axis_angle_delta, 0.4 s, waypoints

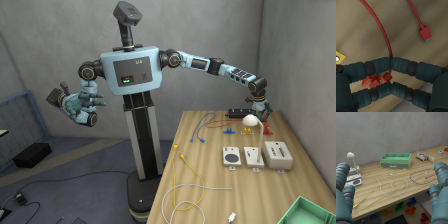R 461 -206 341, 73 68 -6, 67 -73 -11, 112, tips 19 -66 131, 19 66 131, -19 66 131, -19 -66 131. L 383 642 50, 1 23 -97, -30 93 21, 0, tips 19 5 110, 19 -7 110, -19 -5 109, -19 5 109. Base. Camera 1203 -48 617, -89 17 -43, 24 96 -11

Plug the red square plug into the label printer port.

right position: 0.0 0.0 0.0; rotation: -0.47 0.66 0.59 0.2
left position: 2.5 -1.4 2.2; rotation: 0.52 0.35 -0.78 26.9; thumb: 0.0 -1.0 -0.9; index: 0.0 1.6 -1.4; middle: 0.0 1.5 -1.3; ring: 0.0 -1.4 -1.2
base: 0.0 0.0 0.0
